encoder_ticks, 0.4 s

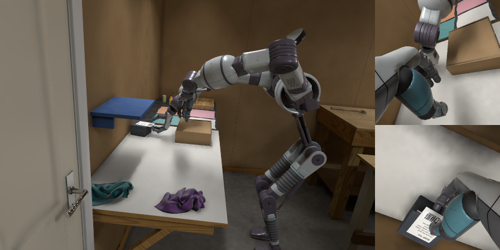R joints 121 12 -117 79 60 -62 -86, 925 9 924, 94 -20 -29, -29 6 -96, 23, tips 21 35 153, 30 80 154, 6 78 154. L joints -16 127 29 104 -34 39 126, 695 280 1080, 1 -1 -100, -42 91 -1, 49, tips 21 -23 154, 30 -93 154, 6 -92 155. Torso joints 451. Base. Camera 603 1715 1509, 5 -95 -32, -99 -7 7
3420,2186,720,2945,2731,1340,1066,23,21,35,153,30,80,154,6,78,154,1870,3496,2380,3231,1664,2489,3478,49,21,-23,154,30,-93,154,6,-92,155,451,0,0,2048

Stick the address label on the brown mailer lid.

3420,2186,720,2945,2732,1340,1066,12,22,41,153,30,74,154,6,70,154,1870,3496,2380,3231,1664,2489,3478,49,22,-23,153,30,-93,154,6,-91,154,451,0,0,2048
